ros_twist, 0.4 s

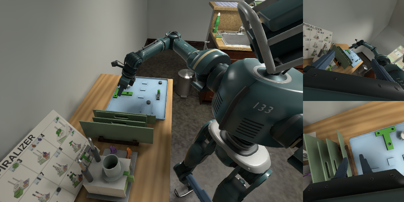R 375 -479 186, 34 -22 -91, -60 -80 -3, 36. L 483 135 423, -7 -99 -10, -91 2 42, 110. Base. Camera 537 190 715, -35 -66 -66, -89 46 1

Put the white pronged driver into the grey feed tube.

right_twist: {linear: {x: -0.136, y: -0.238, z: -0.033}, angular: {x: -0.01, y: 0.02, z: -0.55}}
right_gripper: {position: 0.036}
left_twist: {linear: {x: 0.000, y: 0.000, z: 0.000}, angular: {x: 0.00, y: 0.00, z: 0.00}}
left_gripper: {position: 0.110}
cmd_vel: {linear: {x: 0.000, y: 0.000}, angular: {z: 0.000}}
